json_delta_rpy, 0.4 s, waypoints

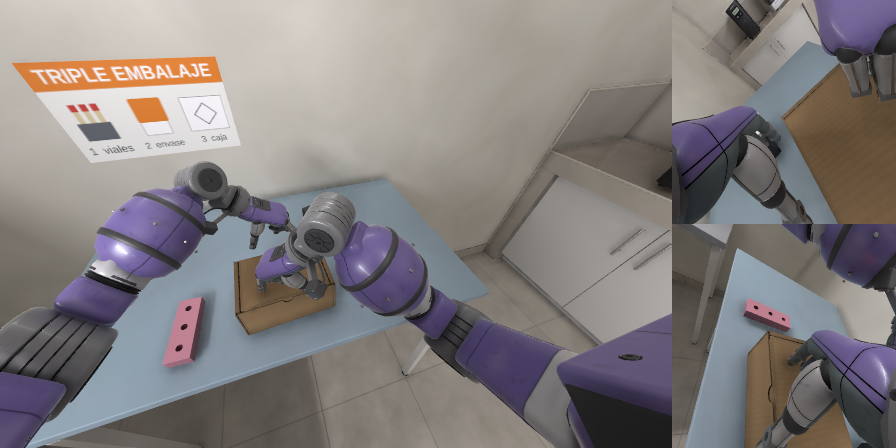R 406 0 118, 3 -10 -99, 46 88 -7, 71, tips 15 -12 123, 15 105 124, 6 43 75, -10 40 66. L 562 5 115, 14 1 -99, 0 100 1, 71, tips 15 12 123, 15 -105 124, 6 -44 74, -10 -40 66. Base. Camera 140 -24 529, 71 -22 -67, -29 -96 0

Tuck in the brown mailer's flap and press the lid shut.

{"right": {"position": {"x": -1.0, "y": 0.8, "z": -5.3}, "rotation": {"roll": -1.6, "pitch": 3.7, "yaw": 0.1}, "thumb": {"thumb_x": 0.1, "thumb_y": -0.1, "thumb_z": 0.0}, "index": {"index_x": 0.5, "index_y": 0.7, "index_z": 0.0}, "middle": {"middle_x": -0.1, "middle_y": 0.2, "middle_z": 0.6}, "ring": {"ring_x": 0.0, "ring_y": 0.0, "ring_z": 0.1}}, "left": {"position": {"x": 1.7, "y": 0.0, "z": 5.4}, "thumb": {"thumb_x": 0.9, "thumb_y": -0.1, "thumb_z": 0.0}, "index": {"index_x": -0.2, "index_y": -0.5, "index_z": 0.1}, "middle": {"middle_x": 0.0, "middle_y": -0.1, "middle_z": -0.5}, "ring": {"ring_x": 0.0, "ring_y": 0.0, "ring_z": -0.5}}, "base": {"forward": 0.0, "left": 0.2, "turn_left": 0.0}}
